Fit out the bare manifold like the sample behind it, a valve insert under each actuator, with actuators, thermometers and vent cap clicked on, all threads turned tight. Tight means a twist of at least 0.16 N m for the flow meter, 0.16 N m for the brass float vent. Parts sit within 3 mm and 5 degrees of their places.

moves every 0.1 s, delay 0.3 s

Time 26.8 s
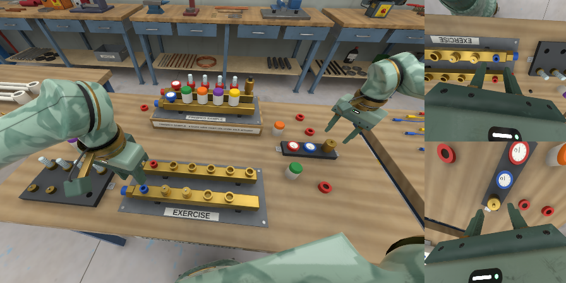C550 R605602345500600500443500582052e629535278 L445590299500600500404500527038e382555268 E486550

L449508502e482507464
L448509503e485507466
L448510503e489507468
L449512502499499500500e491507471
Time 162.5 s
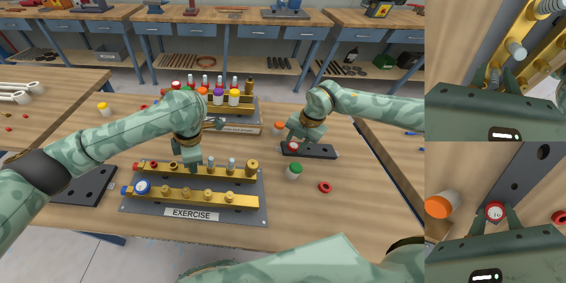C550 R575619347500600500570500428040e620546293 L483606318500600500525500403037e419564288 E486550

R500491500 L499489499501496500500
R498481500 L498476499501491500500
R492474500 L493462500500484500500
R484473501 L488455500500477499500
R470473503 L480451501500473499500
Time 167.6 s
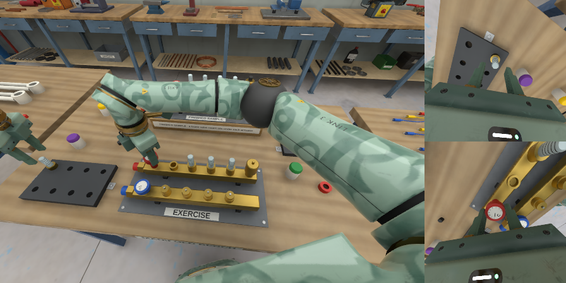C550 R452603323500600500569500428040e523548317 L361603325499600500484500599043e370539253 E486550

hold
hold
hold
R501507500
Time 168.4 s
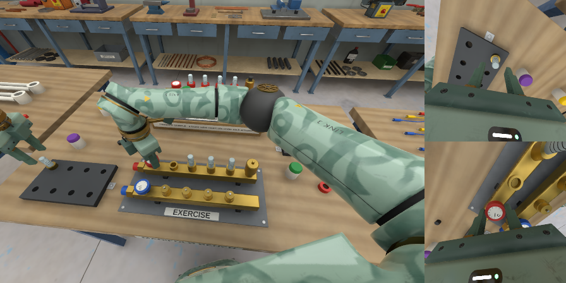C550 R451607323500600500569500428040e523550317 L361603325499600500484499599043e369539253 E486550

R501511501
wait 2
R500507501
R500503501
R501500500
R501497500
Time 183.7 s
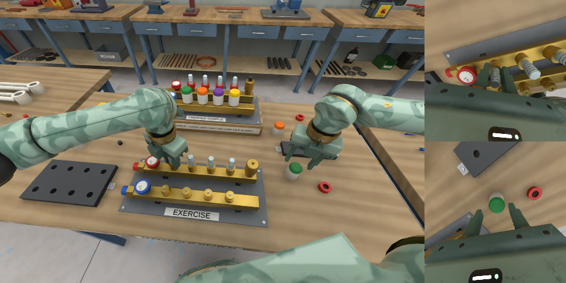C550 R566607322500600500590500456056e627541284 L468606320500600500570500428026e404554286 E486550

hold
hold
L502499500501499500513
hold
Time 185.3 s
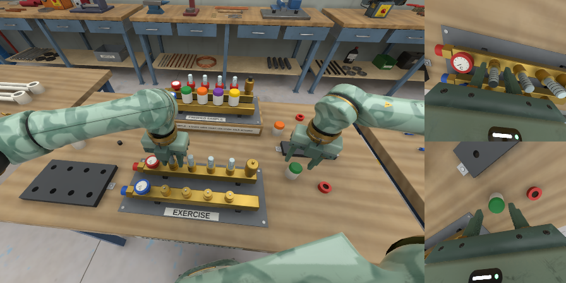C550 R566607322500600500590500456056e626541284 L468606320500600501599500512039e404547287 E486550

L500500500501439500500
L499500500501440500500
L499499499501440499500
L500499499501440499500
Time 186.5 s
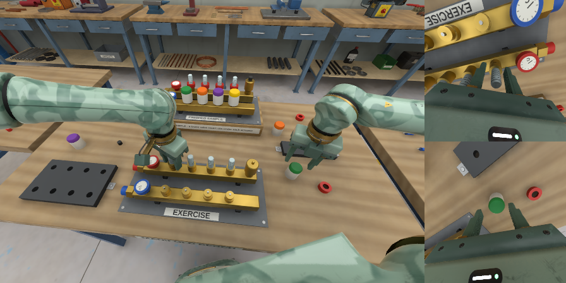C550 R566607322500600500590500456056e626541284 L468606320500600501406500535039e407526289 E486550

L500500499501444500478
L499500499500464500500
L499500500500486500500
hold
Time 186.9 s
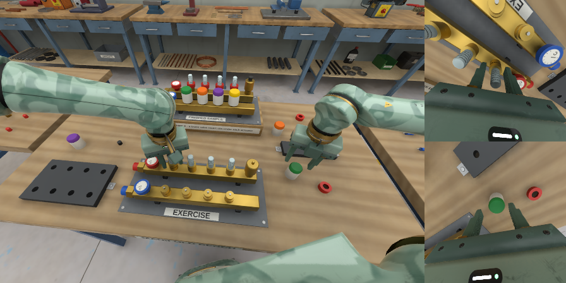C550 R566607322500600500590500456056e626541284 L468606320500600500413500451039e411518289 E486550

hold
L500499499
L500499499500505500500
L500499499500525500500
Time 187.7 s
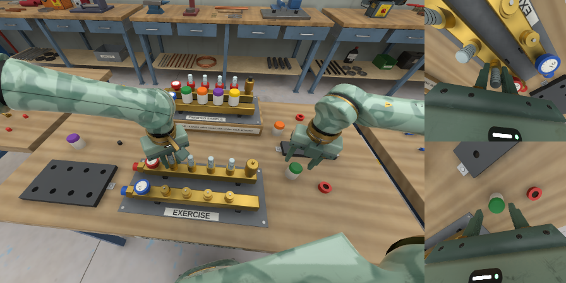C550 R566607322500600500590500456056e626541283 L468606320500600500404500472026e410520289 E486550

L501499499499560501500
L501499499499560501500
L501499499499561501500
L500499499499561501500
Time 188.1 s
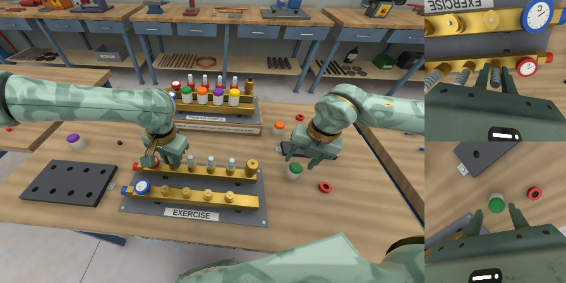C550 R566607322500600500590500456056e626540283 L468606320501600500418500557026e406529288 E486550

L501499499499561501500
L501499499500560501500
L501499499499560500500
L501499499499561500500
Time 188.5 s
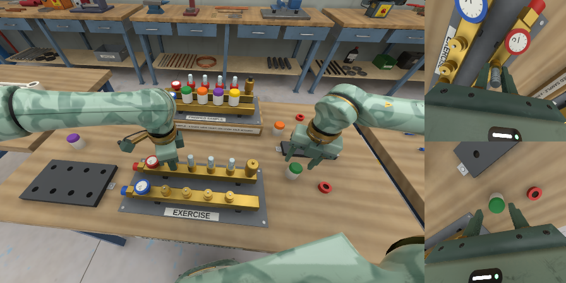C550 R566607322500600500590500456056e626541283 L468606320500600500493500600026e405536288 E486550

L501499500499561501500
L501499500499561501500
L501499500499560501500
L501499500499560501500
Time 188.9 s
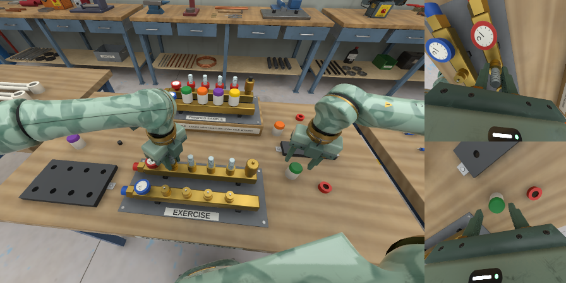C550 R566607322500600500590500456056e626541283 L468606320500600500574500568026e404543287 E486550

L502499500499560501500
L502499500499561501500
L502499500499561501500
L502499500499561501500
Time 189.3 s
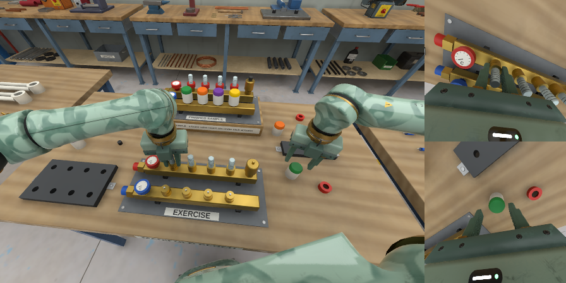C550 R566607322500600500590500456056e627541283 L468606320500600500599500486026e404549286 E486550

L502499500500556500500
L502499500500536500500
hold
hold
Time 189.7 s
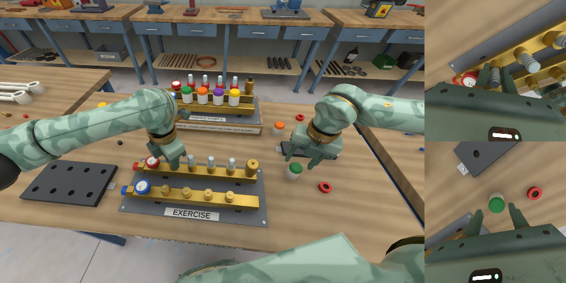C550 R566607322500600500590500456056e627541283 L468607320500600500553500415026e404556285 E486550

hold
L503499500500500500513
hold
L502499500
hold
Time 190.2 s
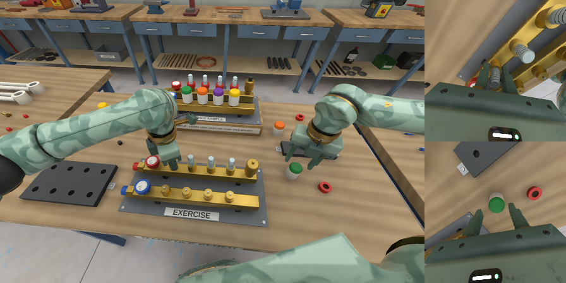C550 R566607322500600500590500456056e627541284 L468607320500600500542500409026e405556285 E486550

L499500499501486500500e499500499
L500500499501463499500
L500500499501446499500
L500499500501440499500
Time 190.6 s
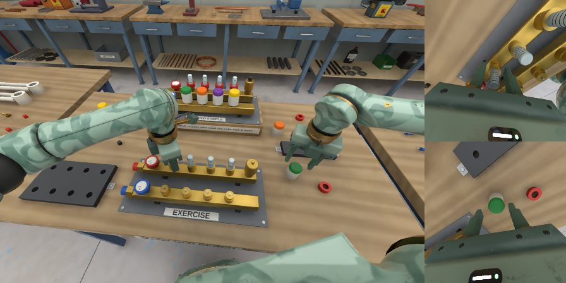C550 R566607322500600500590500456056e626540283 L468606320500600500544500410039e405556285 E486550

L500499500500439499500
L499499499500439499500
L499500499501439500500
L500500499501440500500
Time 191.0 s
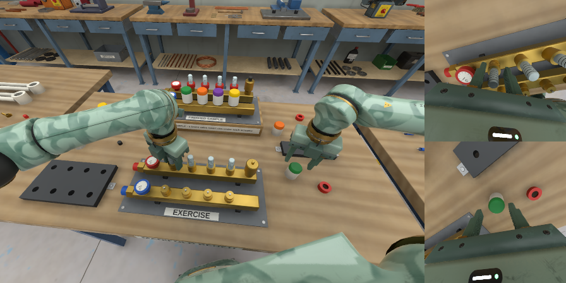C550 R566608322500600500590500456056e626541284 L468607320500600501594500467039e404550286 E486550

L500499500500440499500
L500499500500439499500
L499499499501439500500
L500499499501440500500
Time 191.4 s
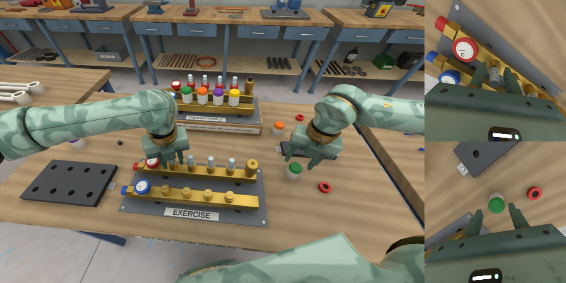C550 R566608322500600500590500456056e626541284 L468607320500600501585500552039e404543288 E486550

L500499499501440499500
L500500500501439499500
L500500500500439499500
L500499500500439499500
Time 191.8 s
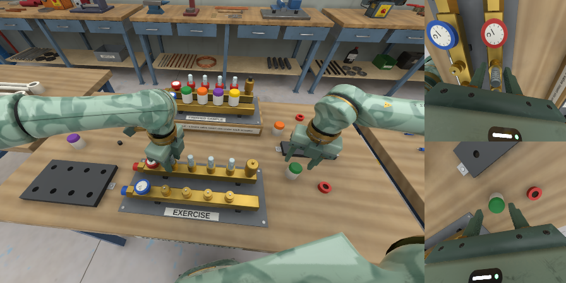C550 R566607322500600500590500456056e626541284 L468607320500600500513500599039e405536288 E486550

L499499499501440500500
L499499499501440500500
L500499499501440499500
L500499500501439499500
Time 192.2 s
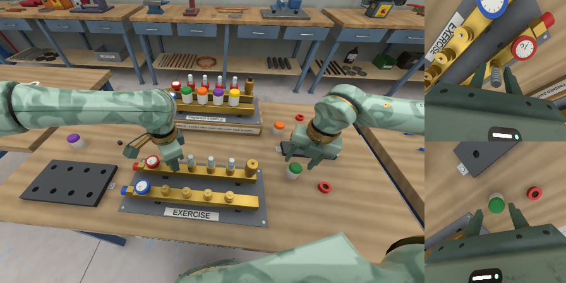C550 R566607322500600500590500456056e626541284 L468607320500600500430500572039e406529289 E486550

L500500500500439499500
L500499500500440499500
L499499499501453500478
L499499499501477500500
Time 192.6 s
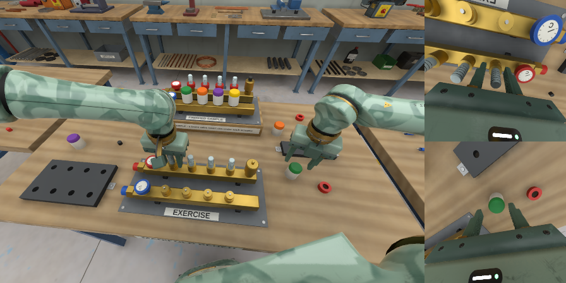C550 R566607322500600500590500456056e626541284 L468607320500600501400500491039e410521289 E486550

L500500499500494500500
hold
L500500500500514500500
L500500500499537500500
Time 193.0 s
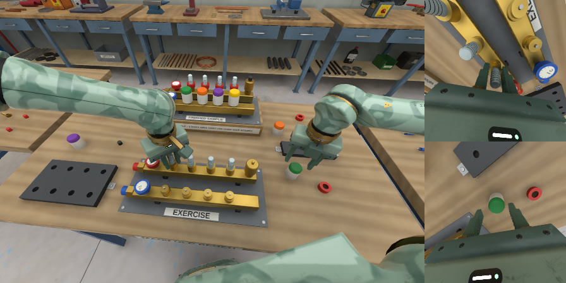C550 R566608322500600500590500456056e626541284 L468607320500600500419500441026e412517289 E486550

L500500500499554500500
L500500500499560501500
L500500500499561501500
L500500500499561501500
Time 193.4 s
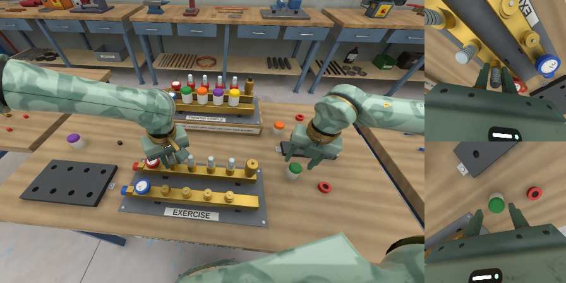C550 R566607322500600500590500456056e626541284 L468607320500600500404500472026e409522289 E486550

L501500500499561501500
L501500500499561501500
L501500500500560501500
L501500500500560500500
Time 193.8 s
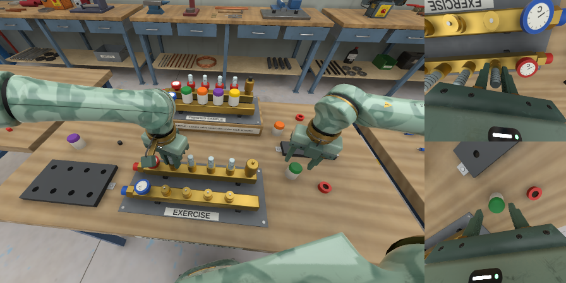C550 R566607322500600500590500456056e626541284 L468607320501600500418500557026e406530289 E486550

L501500499499561500500
L501500499499561501500
L502500499499560501500
L502500499499561500500
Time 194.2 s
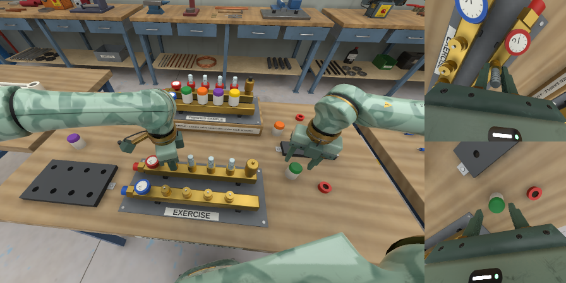C550 R566607322500600500590500456056e626541284 L468607320500600500493500600026e404537288 E486550

L502500499499561500500
L502499499499561501500
L502499499499560501500
L502499499499560501500
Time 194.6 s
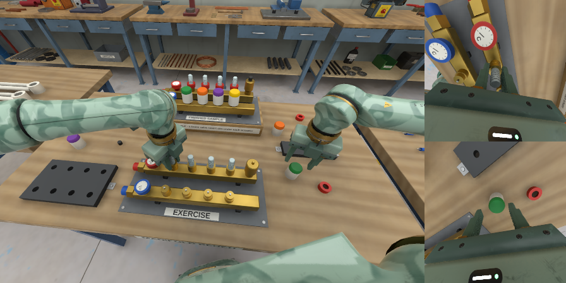C550 R566607322500600500590500456056e626541284 L468607320500600501573499568026e404544287 E486550

L502499499499561501500e503519498
L502499499499561501500
L502499499499561501500
L502499499499561501500
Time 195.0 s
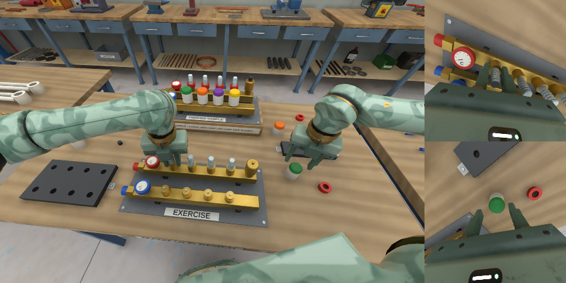C550 R566607322500600500590500456056e627541283 L468607320501600501599499486026e404551286 E486550

L502499500500548501500
L502499499500525500500
hold
hold
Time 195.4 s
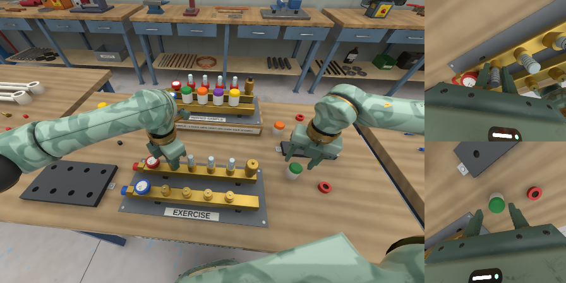C550 R566607322500600500590500456056e626541283 L468607320500600500554500416026e405557285 E486550

R501511498
R502522497501500500500
R501523497
R500518499
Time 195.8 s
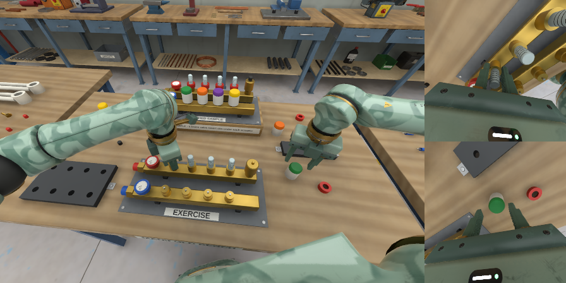C550 R566608322500600500590500456056e626541283 L468607320500600500543500410026e405557285 E486550

R500510499
hold
hold
R501499500500500500473 L501500499500501500511
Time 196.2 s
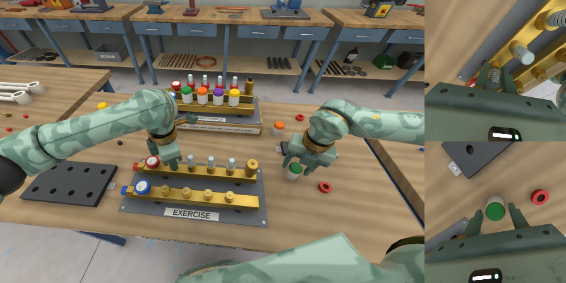C550 R567616321500600500590500456056e626543284 L468607320500600500543500410026e405557285 E486550

hold
hold
hold
hold
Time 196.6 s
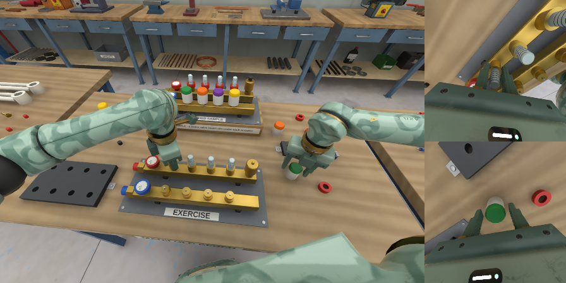C550 R567617321500600500590500457039e626543284 L468607320501600500543500410037e405557285 E486550

hold
R500496499 L499489500500498500500
R499490499 L498477500500496500500
R498479499 L496464501500491500500
R496468498 L493456502500487500500
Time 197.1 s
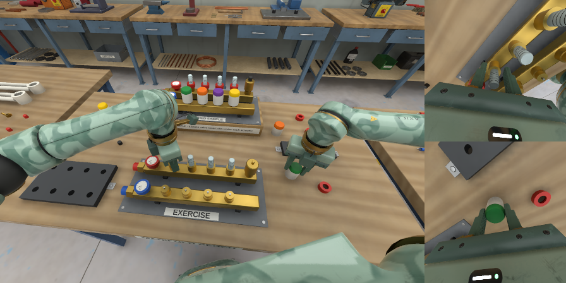C550 R567617321500600500590500457039e626543284 L468607320501600500543500410037e405556285 E486550

R490459497 L488452505500486500500
R482455495 L483453507500485500500
R472457493 L475458511500485500500
R465462492500499499500e481491531 L467465515500485500500
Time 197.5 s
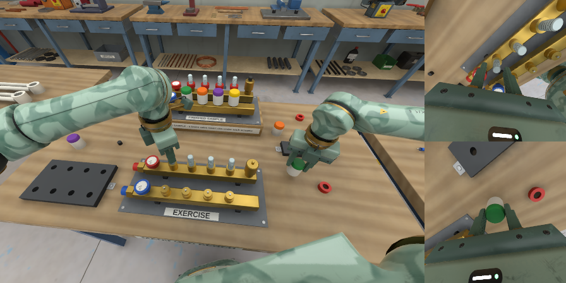C550 R566609321500600500590500456039e626541283 L467593321501600500553500415037e403546287 E486550

R458469491 L461475518500486500500
R455475490 L457485520500486500500
R452481489 L454495522500486500500
R450486489 L454503522500485500500
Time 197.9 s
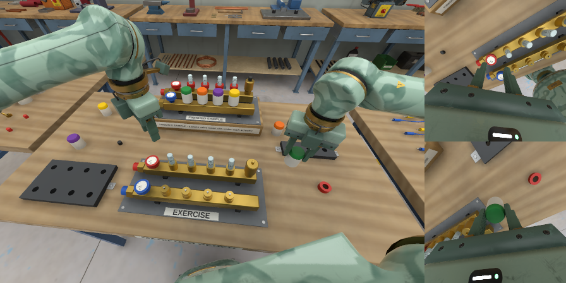C550 R553589318500600501590500457039e619537296 L454574326501600501572500431037e396530283 E486550

R449490489 L455510521500485500500
R448493489 L456515521500486501500
R448496489 L458519520501486501500
R448499489 L460523519501485500500
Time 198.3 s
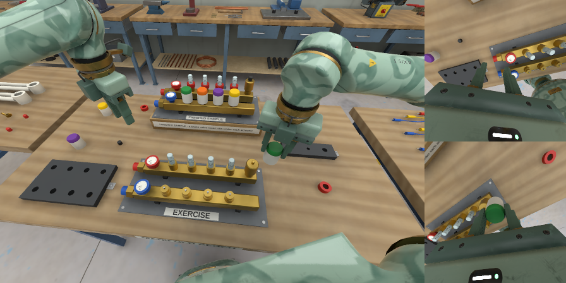C550 R532582314501600501590500457039e600535313 L435573336501600500585499448037e391531279 E486550

R448501489 L464526517501485500500
R448503489 L470527515501486501500
R448506489 L480524510501488501500
R449508489 L489519506501491501500
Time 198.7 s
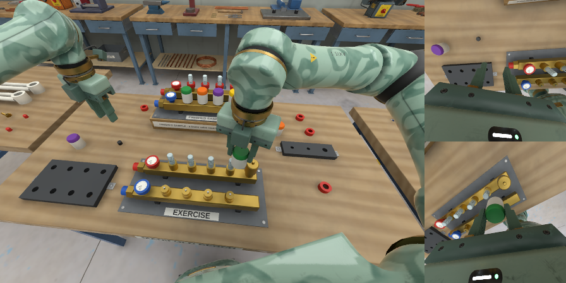C550 R510580309501600500590500457039e576536323 L417582344501600500595499468037e389537278 E486550

R449510489 L496510502
R450512490 L500503500500498500500
R453514491
R459516492
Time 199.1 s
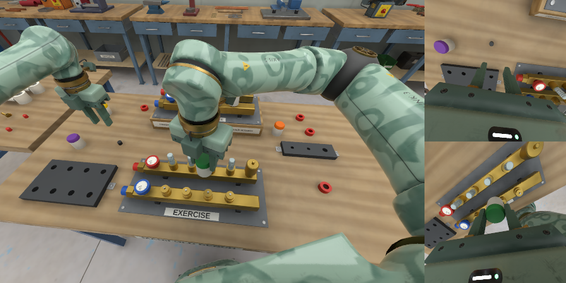C550 R487583304501600500590499457039e552537325 L409591348500600500599500483037e390541278 E486550

R471517494
R482515497
R492509499
hold
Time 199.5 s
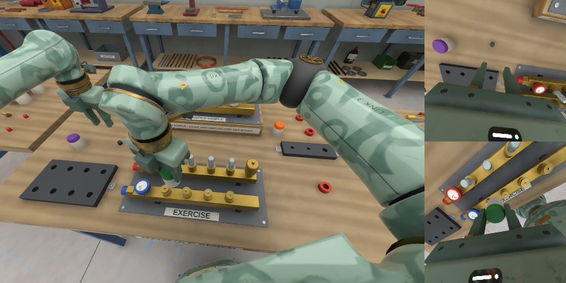C550 R469589300501600500590499457039e536541322 L410591348500600500599500484037e390541278 E486550

hold
hold
L500500500
hold
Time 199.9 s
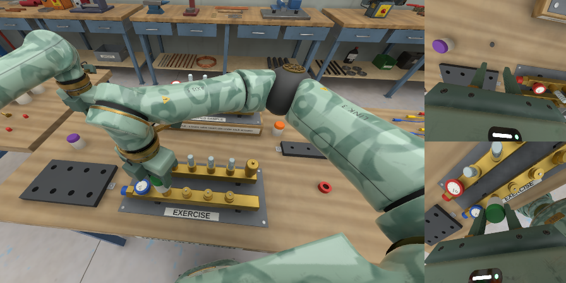C550 R465593300500600501590500457039e534542322 L410592348500600500599500484037e390541278 E486550

R501500500
hold
R501499500
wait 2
R499502500
R498505500
R499508500
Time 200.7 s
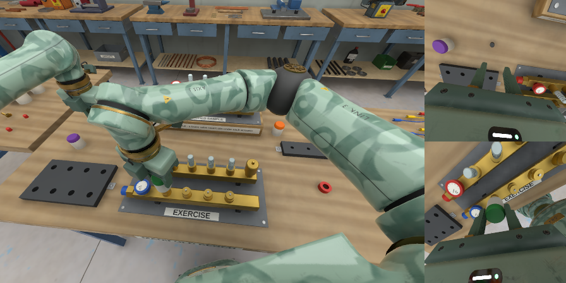C550 R466593300500600500590500457039e534542322 L410592348500600500599500484037e390541279 E486550

R500511500
R500519500
R500523499
R500515499
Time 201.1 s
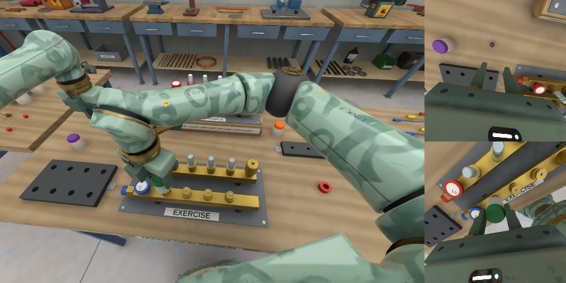C550 R465595300500600500590500457039e534544322 L410592348500600500599500484037e390541279 E486550

hold
hold
R500501500499500500500
hold
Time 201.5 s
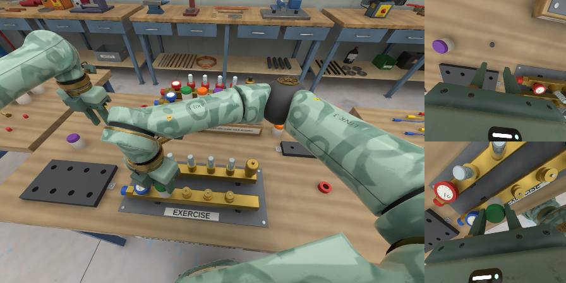C550 R465602300500600501590500457039e534548321 L410592348500600500599500484037e390541279 E486550

hold
R500505500
R500509500
R500511500
R500512500
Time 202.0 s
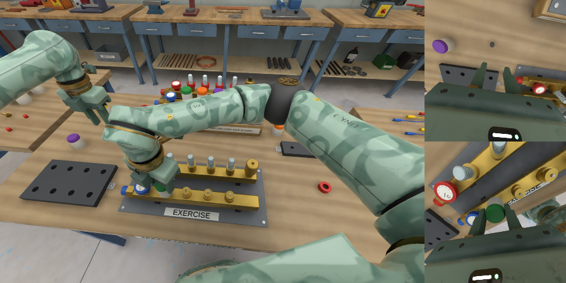C550 R465602300500600500590500457039e534549321 L410592348500600500599500484037e390541279 E486550

R500513500
R500512500
hold
hold
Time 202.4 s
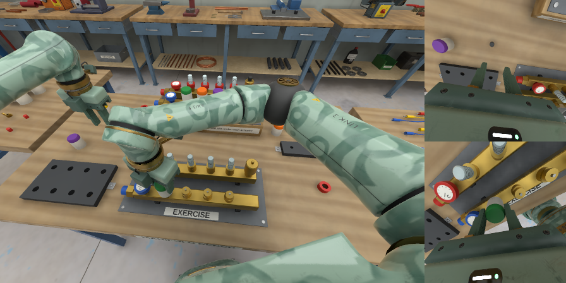C550 R465603300500600500590500457039e534549322 L409592348500600500599500484037e390542279 E486550

R500508500
R500504500
R500501500
R500498500
R500497500
hold
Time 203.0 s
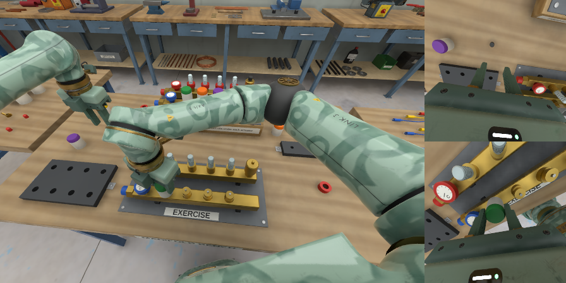C550 R465603300500600500590500457039e534549321 L410592348500600500599500484037e390541279 E486550

hold
R500497500500500500511
hold
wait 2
R501495500
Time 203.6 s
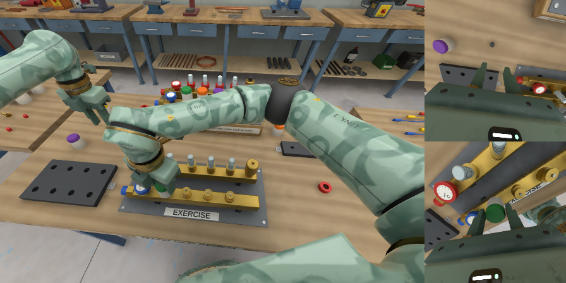C550 R465602300499600500590501457050e534548321 L410591348500600500599500484037e390541279 E486550

R502484500500499499500
R506472503500496499500
R512463507500493500500
R521461513500492500500
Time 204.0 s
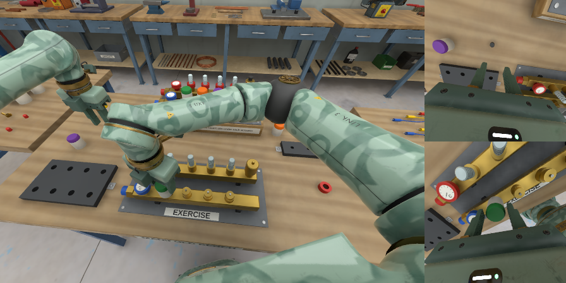C550 R465599300500600500590500457050e534546322 L410592348500600500599500484037e390541278 E486550

R530465519500492500500
R536473524500492500500
R540482527500492500500
R542489529500492499500
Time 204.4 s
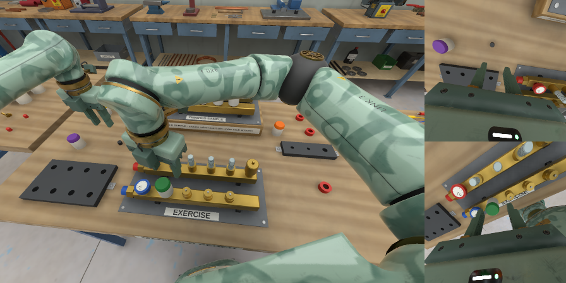C550 R474584306500600500595500467050e543535324 L410592348500600500599500484037e390541279 E486550

R543494530500492499500
R543498530500492500506
R543502529499492500500
R543505529500492499500
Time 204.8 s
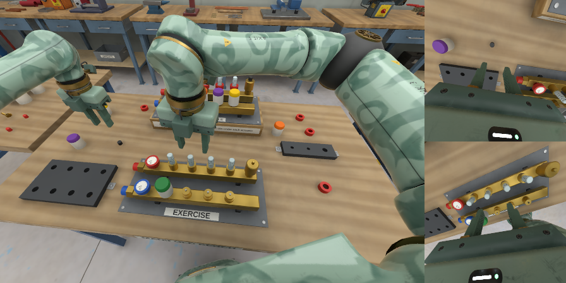C550 R489578317500600500597500478050e558530325 L410592348500600500599500484037e390541279 E486550

R542507530500492499500
R542509529500492499500
R542510529500492500500
R541511529501492500500
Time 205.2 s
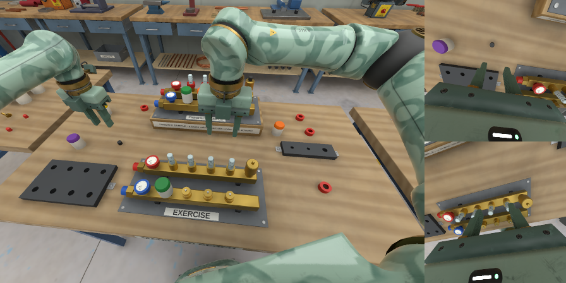C550 R509580331500600500600500491056e581529322 L410592348500600500599500484037e390541279 E486550

R541513528501492500500
R540514528500492500500
R540515529500492500500
R540516529501492500500
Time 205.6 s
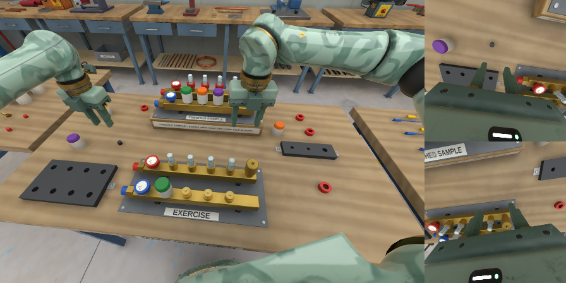C550 R525584342500600500600500502056e591530317 L410592348500600500599500484037e390541278 E486550

R540517528501492500500
R539519528501492500500
R538521527500492500500
R537521526500492499500
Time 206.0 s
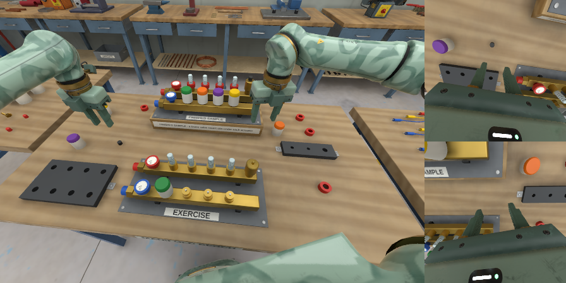C550 R545592356499600500599501515056e602533311 L410592348500600500599500484037e390541279 E486550

R534522524501492499500
R526521519501492500500
R517518513501494500500
R508512507501496500500
